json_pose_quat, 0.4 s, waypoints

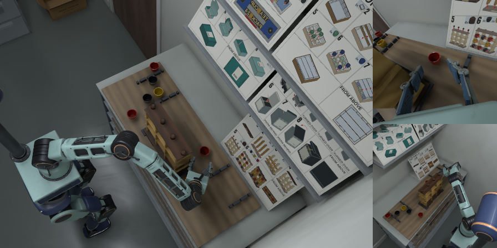R 607 -334 128, 62 52 -59, 63 -77 -2, 68. Base. Camera 151 -699 1744, 28 32 -90, 84 -54 7
{"arm": {"position": [0.607, -0.334, 0.128], "rotation": [0.163, -0.841, -0.295, -0.423], "gripper": 0.068}, "base": [0.000, 0.000, 0.000]}

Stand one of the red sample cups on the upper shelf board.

{"arm": {"position": [0.649, -0.298, 0.100], "rotation": [0.189, -0.805, -0.328, -0.457]}}
